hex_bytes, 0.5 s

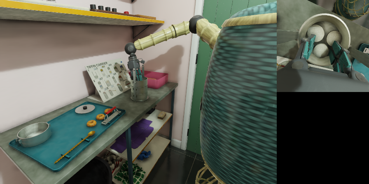R -17 321 1061, 18 98 -11, -49 -1 -87, 54. Base. Camera 471, -1 37 93, 100 3 0

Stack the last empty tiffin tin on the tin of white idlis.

7B18B558A83D7F971ABBD800800800
